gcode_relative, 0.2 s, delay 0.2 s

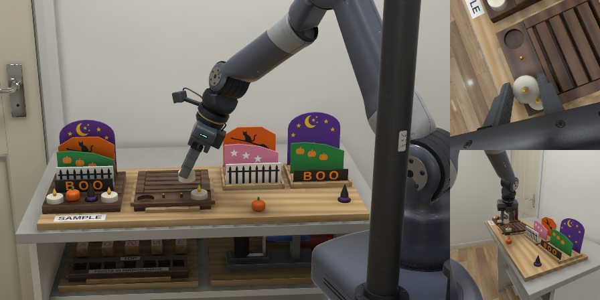R 492 309 108, 18 39 -90, 91 -42 0, 35. Camera -976 774 708, 88 -33 -34, -36 -93 -1

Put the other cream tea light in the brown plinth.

G91 G1 X11.8 Y29.7 Z-10.5 A-0.2 B-0.2 C0.9 S31.0
